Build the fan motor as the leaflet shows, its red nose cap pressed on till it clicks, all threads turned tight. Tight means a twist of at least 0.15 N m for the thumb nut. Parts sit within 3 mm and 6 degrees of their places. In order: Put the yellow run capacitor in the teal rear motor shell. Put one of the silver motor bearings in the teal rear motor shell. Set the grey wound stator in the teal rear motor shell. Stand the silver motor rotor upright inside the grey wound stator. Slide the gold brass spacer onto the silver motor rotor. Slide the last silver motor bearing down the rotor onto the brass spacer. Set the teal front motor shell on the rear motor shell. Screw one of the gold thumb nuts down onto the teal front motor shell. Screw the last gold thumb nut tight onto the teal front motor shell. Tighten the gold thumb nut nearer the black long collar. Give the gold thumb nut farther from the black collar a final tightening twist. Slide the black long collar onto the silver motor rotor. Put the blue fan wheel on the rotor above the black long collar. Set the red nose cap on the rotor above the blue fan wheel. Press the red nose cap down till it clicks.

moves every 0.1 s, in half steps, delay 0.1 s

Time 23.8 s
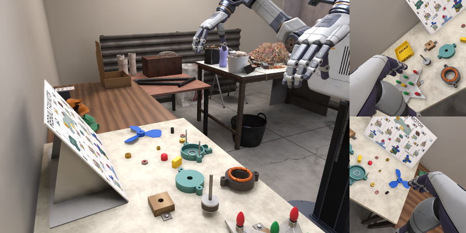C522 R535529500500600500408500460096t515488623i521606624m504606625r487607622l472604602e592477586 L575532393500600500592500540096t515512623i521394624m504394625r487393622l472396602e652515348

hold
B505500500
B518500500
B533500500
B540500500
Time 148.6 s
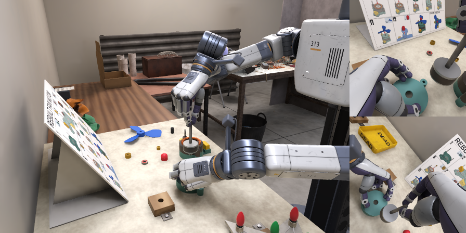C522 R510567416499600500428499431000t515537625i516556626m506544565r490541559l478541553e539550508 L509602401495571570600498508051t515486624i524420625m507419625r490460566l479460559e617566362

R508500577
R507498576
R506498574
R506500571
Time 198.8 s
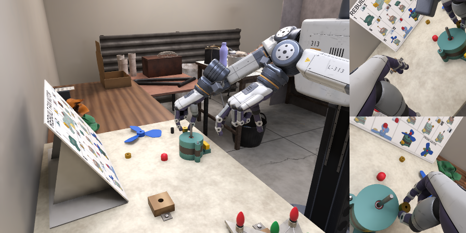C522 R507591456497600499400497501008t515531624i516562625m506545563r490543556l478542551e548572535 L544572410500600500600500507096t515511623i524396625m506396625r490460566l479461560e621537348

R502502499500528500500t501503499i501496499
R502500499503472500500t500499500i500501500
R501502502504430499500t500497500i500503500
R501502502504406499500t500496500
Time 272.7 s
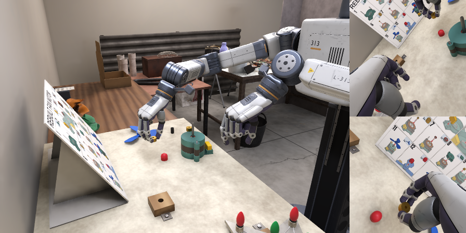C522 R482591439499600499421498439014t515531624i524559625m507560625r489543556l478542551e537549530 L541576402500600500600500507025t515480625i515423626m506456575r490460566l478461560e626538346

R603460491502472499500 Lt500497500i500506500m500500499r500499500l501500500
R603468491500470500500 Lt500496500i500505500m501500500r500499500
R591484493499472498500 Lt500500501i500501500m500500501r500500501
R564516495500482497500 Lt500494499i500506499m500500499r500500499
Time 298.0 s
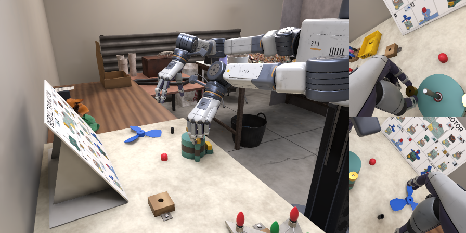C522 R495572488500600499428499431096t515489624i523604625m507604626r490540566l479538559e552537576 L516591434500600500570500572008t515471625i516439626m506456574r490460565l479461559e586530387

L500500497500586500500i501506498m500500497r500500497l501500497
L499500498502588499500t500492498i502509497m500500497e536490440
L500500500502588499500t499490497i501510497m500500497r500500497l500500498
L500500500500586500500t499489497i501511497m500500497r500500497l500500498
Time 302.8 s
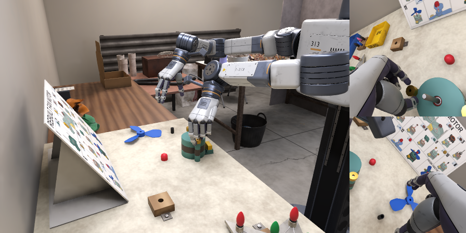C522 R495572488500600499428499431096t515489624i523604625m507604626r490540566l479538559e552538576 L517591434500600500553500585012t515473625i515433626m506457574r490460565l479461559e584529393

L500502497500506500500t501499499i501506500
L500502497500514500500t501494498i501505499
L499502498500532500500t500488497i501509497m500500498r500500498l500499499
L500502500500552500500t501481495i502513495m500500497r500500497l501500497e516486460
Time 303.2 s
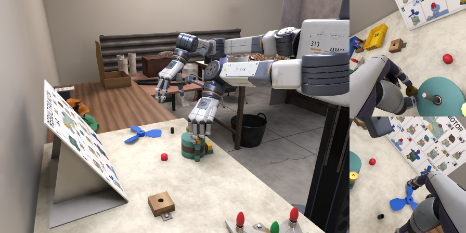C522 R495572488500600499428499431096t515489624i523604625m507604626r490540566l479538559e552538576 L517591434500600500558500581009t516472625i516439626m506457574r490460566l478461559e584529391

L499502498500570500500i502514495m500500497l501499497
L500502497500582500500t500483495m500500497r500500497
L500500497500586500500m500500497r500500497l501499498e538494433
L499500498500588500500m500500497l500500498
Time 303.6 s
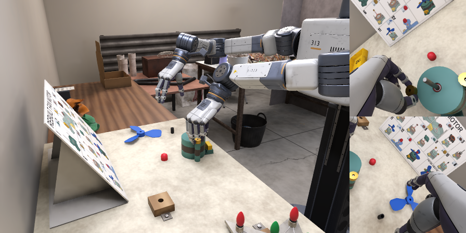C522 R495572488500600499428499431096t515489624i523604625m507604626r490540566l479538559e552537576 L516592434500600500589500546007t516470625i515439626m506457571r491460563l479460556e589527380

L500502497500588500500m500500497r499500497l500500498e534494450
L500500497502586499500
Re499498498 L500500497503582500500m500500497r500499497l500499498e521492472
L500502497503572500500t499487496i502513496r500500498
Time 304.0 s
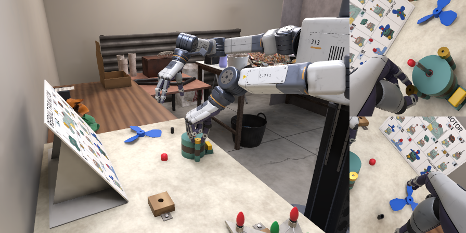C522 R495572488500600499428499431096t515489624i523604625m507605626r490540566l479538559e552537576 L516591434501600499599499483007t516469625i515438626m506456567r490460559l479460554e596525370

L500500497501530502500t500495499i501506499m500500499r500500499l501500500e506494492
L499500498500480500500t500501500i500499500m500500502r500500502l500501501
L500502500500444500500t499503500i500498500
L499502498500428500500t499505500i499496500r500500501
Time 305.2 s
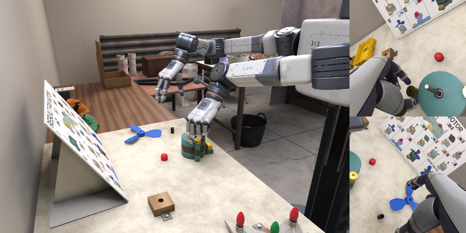C522 R495572488500600499428499431096t515489624i523604625m507604626r490540566l479538559e552537576 L516591433500600500564500577013t513473625i515433625m507457574r490460565l479461559e584526391

Li500504500
L500502500500502500500i500504500
L500502500500524500500i500504500
L500500500500542500500i500505500e514488464
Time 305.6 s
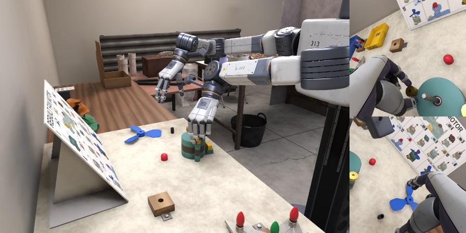C522 R495572488500600499428499431096t515489624i523604625m507604626r490540566l479538559e552537576 L516591434500600500556500583011t515473625i515437625m507457574r490460566l479461560e584526392

L502502499500562497500t500496499i500502499
L500502500502576499500t500491498i501507498m500500498r500500499l500499499e528482441
L500500500500584500500t500486496i502511496m500500497r500500497l501500497
L500498500500588500500t500485496i502513495m500500497l501500497
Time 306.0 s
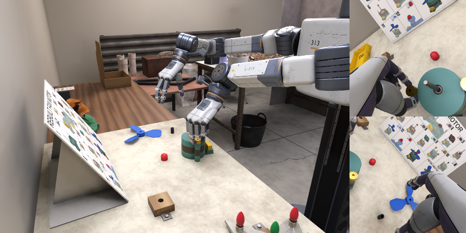C522 R495572488500600499428499431096t515489624i523604625m507604626r490540566l479538559e552537576 L516592434501600500585500553009t516472624i515439625m507457574r490460566l479461559e588524383

L500498500502588499500i502514495m500500497r500500497l501500497e537500442
L502500499503586500500m500500497r500500497l500500497
Re501498502 L502500499503582500500m500500497e525496465
Re501502502 L502500499502576499500m500500497r500500497l500500498e516490481
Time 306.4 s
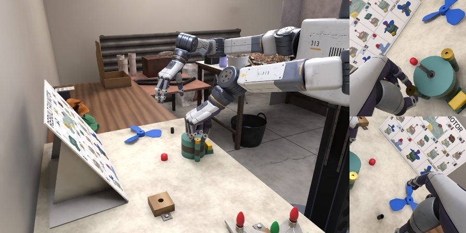C522 R495572488500600499428499431096t515489624i523604625m507605626r490540566l479538559e552537576 L516592434501600499600499491007t516470624i515439625m507456570r490460562l479461556e595523371

L500498500500556500500t500492498i502510497m500500499r500500499
L502498499501508502500t500499500i501503500m500500501r500500501l500500501e500490500
L502500499502462499500t500502500i500499500m500500502e495492507
L502500499500434500500t500504500i500497500e491514511
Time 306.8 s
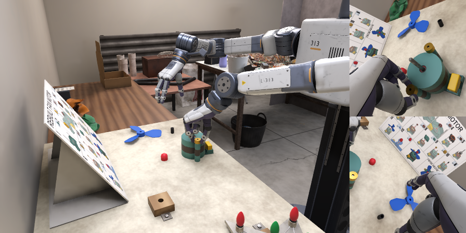C522 R495572488500600499428499431096t515489624i523604625m507604626r490540566l479538559e552537576 L516592434500600500590500457008t516470624i516438626m507456568r491460560l479461554e597521369

L500500500500418500500
L498500501500414500500t500501500
L498500501500414500500i500499500m500500501r500500501e466504550
L498500501498414501500t499500500i499498500m500500502r500500502l500500502
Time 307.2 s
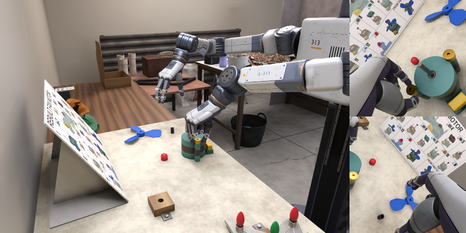C522 R495572487500600499428499431096t515489624i523604625m507604626r490540566l479538559e552537576 L517592433501600500599499510013t516473624i516435626m507456570r491460561l479461555e593524373

L498500501498416501500r499500503e464500565
L498500501500414500500m499500502r500500502
L500498500499422498500i500506500m499500503r500500503l500500503
L501500502499446498500
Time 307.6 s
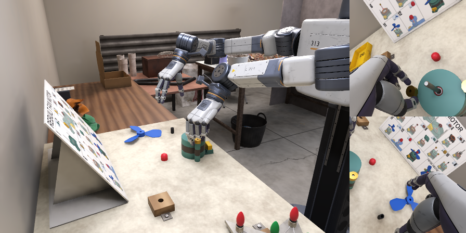C522 R495572488500600499428499431096t515489624i523604625m507604626r490540566l479538559e552538576 L516592433499600500574500567014t515474624i515433626m507456572r490460564l478461557e586525386

L501500502499472498500i501507500
L500500500499494498500i501507500
L500500500500512500500t500498500i500504499
L500502500500534500500t501492498i501508497m500500499r500500499l501500499
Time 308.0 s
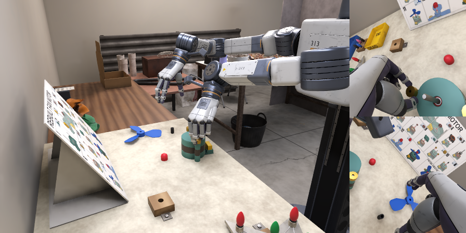C522 R495572488500600499428499431096t515489624i523604625m507604626r490540566l479538559e552537576 L516591433500600499555500583011t515474624i516439626m506456574r490460566l478461560e584527393

L501502502502552499500t501486497i502512495m500500497r500500497l501500497e516488457
L501500502502570499500t501485496i502514495
L501500502500582500500i502515495m500500497r500500497l501500497e533488434
L500500500500586500500m500500497r500500497l501500497
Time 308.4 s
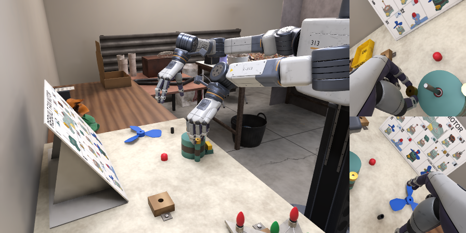C522 R495572488500600499428499431096t515489624i523604625m507604626r490540566l479538559e552537576 L516592434501600500581500559008t516472624i516440626m506456572r490460564l479461557e587525384

Re499498498 L502500499502588499500i503515495m500500497e537492442
L503500500502586499500t499487497m500500497r500500497l500500498
L503500500500584500500
Re499500498 L502500499502578499500m500500497r499500497l500499498e521494472
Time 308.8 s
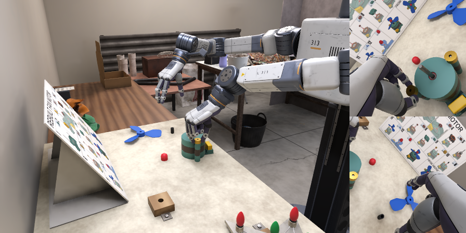C522 R495572488500600499428499431096t515489624i523604625m507604626r490540566l479538559e552537576 L516592434501600499600499499008t517471624i516440626m506456568r491460560l479461554e594523372

Re499500498 L502500499503572500500t499489497i501515495e513492484
L502500499503534500500t500496499i501507498m500500499r500499500l501500500
L503502497500484500500t500501500i501500500m500500502r501500502l500501501
L504502499499444498500t499503500i501498500e492504509
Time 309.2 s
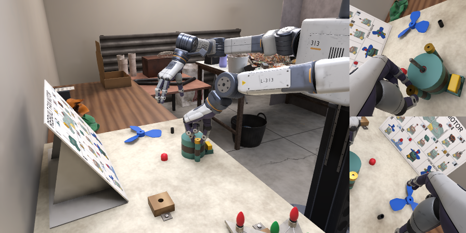C522 R495572488500600499428499431096t515489624i523604625m507604626r490540566l479538559e552537576 L516591434500600500589500455008t517470624i515439626m506456566r490460558l479460553e597522368

L502502499500420500500t499505500i500496500
L499502498500410500500
L497498500500408500500t500501500
L498498501500408500500t500499500i500497499m500500502r499500502l500500502
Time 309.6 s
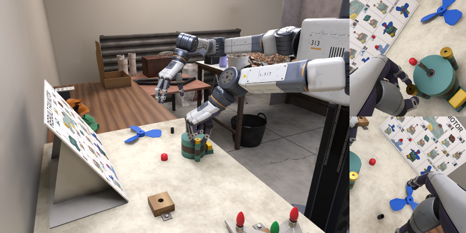C522 R495572488500600499428499431096t515489624i523604625m507604626r490540566l479538559e552537576 L517592433501600500600499504015t516475624i516434626m506456568r491460560l479461553e594524372

L498500501498408501500t499499500i499498499r499500504e462508567
L498500501498408501500t499499500m500500502l500499504
L500500500497410500500i499500500m500500502r500499503l500500503e466510577
Re500504500 L501500502499436498500m500500502r500500502l500500503
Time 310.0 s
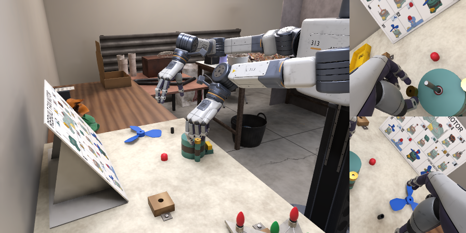C522 R495572488500600499428499431096t515489624i523604625m507604626r490540566l479538559e552537576 L516592433500600500576500566015t515474624i516432625m506456570r490460563l479461556e587526385

L500500503499470498500m500500502r500500502
L500500500m500500502
Lm500500502
Lt500498500i500503500m500500502l501500501
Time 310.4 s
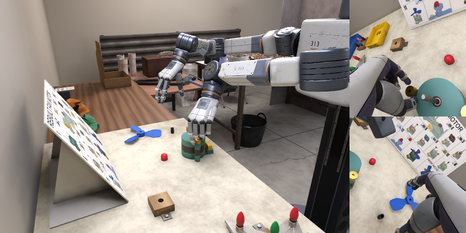C522 R495572488500600499428499431096t515489624i523604625m507604626r490540566l479538559e552537576 L516592434500600500553500585014t515474624i515432626m506456572r490460566l478461559e583527393

L500500500500502500500t500496500i500505500
Lt500496500i500505500
L500500500500504500500t500501500i500506500
L499500498500510500500i500506500
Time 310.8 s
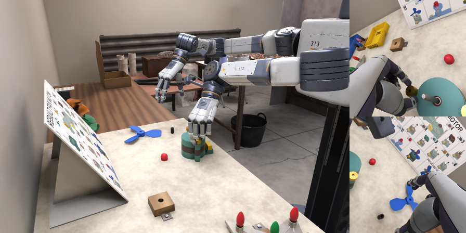C522 R495572488500600499428499431096t515489624i523604625m507604626r490540566l479538559e552537576 L517591434500600500554500584011t515472624i515436626m506456574r490460566l479461560e584527393

L499500498500524500500t500499500i500502500
L500500500500540500500t501492498i501505498m500500499r500500499l500500499
L501500502500560500500t501486496i502509496m500500497r500500497l500500497e521488450
L502502499500576500500t501484496i503514495
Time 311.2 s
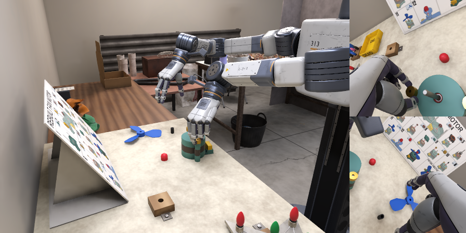C522 R495572488500600499428499431096t515489624i523604625m507604626r490540566l479538559e552537576 L516591434500600500568500574010t515473624i515439626m506456574r490460566l479461560e585527389

L502500499500584500500i502514495m500500497r500500497l501500497e535486436
L502500499502586499500m500500497r500500497
L500500500502586499500m500500497r500500497l501499498
Re501500502 L502500499502586499500t499487496m500500497r500500497l500500498e532498454
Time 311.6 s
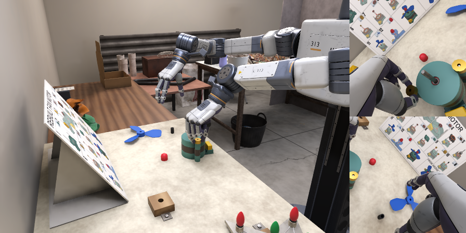C522 R495572488500600499428499431096t515489624i523604625m507604626r490540566l479538559e552538576 L516592434501600499597500523008t516470624i515439625m506456570r490460562l479461556e592524376

L502500499503584500500
Re501500502 L502500499503576500500m500500497r500499497l500500498e517490477
L500500497501556502500t499492498i501510497m500500498r500500499
L500500497500508500500t500498500i500503500m500500501r500500501l500500501
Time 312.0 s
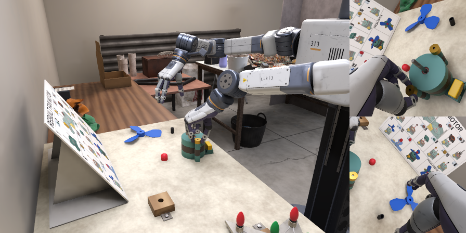C522 R495572488500600499428499431096t515489624i523604625m507604626r490540566l479538559e552538576 L516592434500600500593500464008t516470624i515438625m507456567r491460559l479461554e597523369

L502500499502462499500t500502500i500499500
Re500498500 L502500499502434499500t500504500i500497500e489510515
L500502500500420500500i500498499
L500500500500414500500t500501500
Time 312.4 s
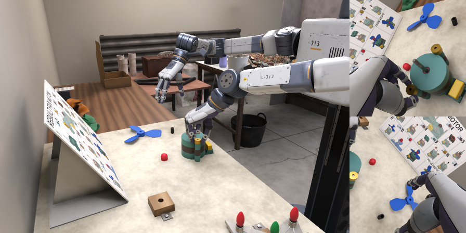C522 R495572488500600499428499431096t515489624i523604625m507604626r490540566l479538559e552537576 L517591434500600500598500479011t516472624i515436626m507456568r491460560l479461554e596523369

L498498501500414500500
L498500501498414501500i500498500m500500502r500500502l500500502e462504560
L500502503497414500500t499500500l500500503
L498500501499414498500m500500502r500500502e465504570
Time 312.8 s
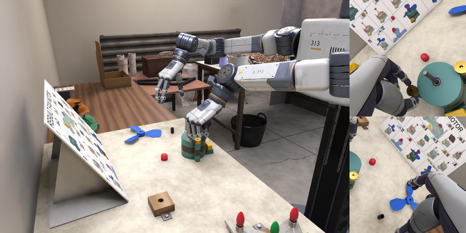C522 R495572488500600499428499431096t515489624i523604625m507604626r490540566l479538559e552537576 L516591433500600500591500541013t516473624i515434625m507456568r491460560l479461555e590526379

L498500501499422498500t499500500i500504500m500501505r499500505l500500504
L501500502499444498500i500504500
L501502502500472500500i500504500
L500500500500494500500i500504500r500499501
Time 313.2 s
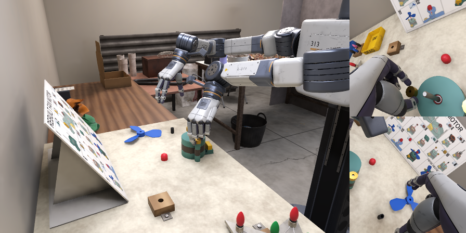C522 R495572488500600499428499431096t515489624i523604625m507604626r490540566l479538559e552538576 L516591434500600500558500582012t515474624i515436625m507457573r490460565l478461559e584528391

L500500500500512500500i500504500
L500500500500534500500i500505500
L500500500499552498500t501496500i501504499r500500499l501500499
L502500499500570497500t501491498i501508497m500500498r500500497l501500498e524484442
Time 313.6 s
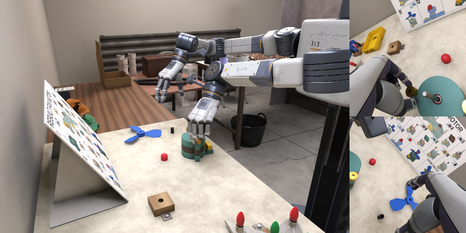C522 R495572488500600499428499431096t515489624i523604625m507604626r490540566l479538559e552538576 L516591434500600500564500577011t515474624i515439626m507457574r490460566l478461560e585527390

L501502502502582499500t501486496i502513495m500500497l501500497
L503500500503586500500m500500497r500500497
L503500500501588502500t500486496i503514495m500500497r500500497l501500497e536496440
L502500499500588500500t499487497m500500497r500500497
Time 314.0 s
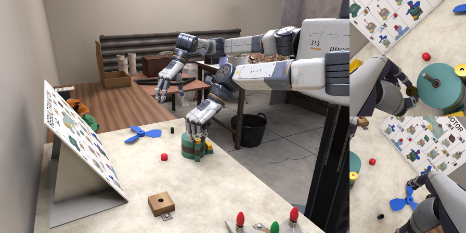C522 R495572488500600499428499431096t515489624i523604625m507604626r490540566l479538559e552537576 L516592434501600500595500531008t516471624i516440625m507457571r490460563l479461557e591525377

L503500500502584499500t499488497i502515495m500500497r500500497l500500498
Re499500498 L503502500502578499500i501514495m500500497r500500497l500500498e520494475
L502500499503570500500t500490497i502513495
L500500497501534502500t500495499i501506498m500500499r500499500e506494492
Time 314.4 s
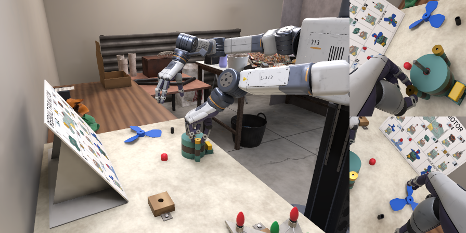C522 R495572488500600499428499431096t515489624i523604625m507604626r490540566l479538559e552537576 L516592434500600499595499470007t516470624i515439625m507456568r490460560l479460554e597524369

Re500506500 L500500497500484500500t500501500i501500500m500500502r500500502l500500501
L502500499500446497500t499503500i500498500m500500502e490482513
L500500500502428499500t499504500i500497500
L500500500500420500500t500503500
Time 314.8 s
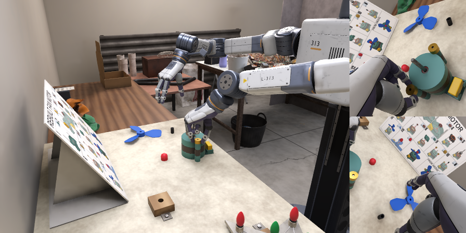C522 R495572488500600500428500431096t515489624i523604625m507604626r490540566l479538559e552537576 L517592434501600500596499472010t516471624i516436626m507457568r490460561l479460555e596522369

L500502500498416501500t500501500e470498545
L498500501498414501500i500498500m500500502r500500502l500500502
L498498501500414500500
L500500503500414500500t499500500i499498500m499500502r500500502e464506568
